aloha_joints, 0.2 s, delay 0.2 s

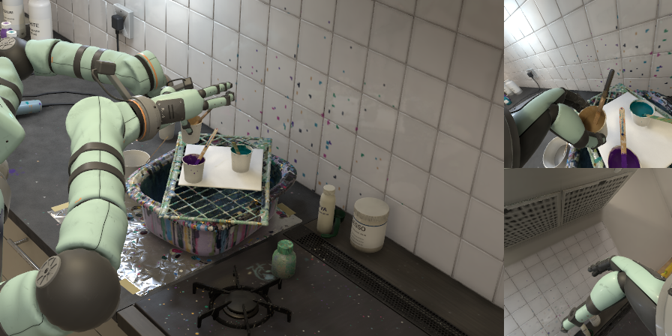R joints 130 62 -69 119 -144 67 -41, 422 54 506, 31 93 -19, 95 -29 15, 81, tips 13 -10 103, 18 89 104, 3 90 105. L joints -38 110 57 113 100 -102 151, 449 480 225, 42 -8 -90, -19 -98 0, 42, tips 12 -11 105, 18 -66 105, 3 -65 105. Torso joints 251. Camera 323 -1097 1052, 14 85 -51, 99 -13 6
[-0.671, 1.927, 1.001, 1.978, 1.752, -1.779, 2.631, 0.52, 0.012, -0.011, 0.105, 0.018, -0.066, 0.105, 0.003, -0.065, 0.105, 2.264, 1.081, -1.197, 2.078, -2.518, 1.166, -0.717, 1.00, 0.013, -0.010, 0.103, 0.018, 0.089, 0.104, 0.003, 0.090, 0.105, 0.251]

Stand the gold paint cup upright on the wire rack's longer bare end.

[-0.622, 2.058, 1.011, 2.084, 1.874, -1.845, 2.815, 0.33, 0.013, -0.018, 0.105, 0.018, -0.062, 0.105, 0.004, -0.064, 0.105, 2.264, 1.080, -1.198, 2.076, -2.518, 1.166, -0.717, 1.00, 0.013, -0.010, 0.103, 0.018, 0.089, 0.104, 0.003, 0.090, 0.105, 0.251]
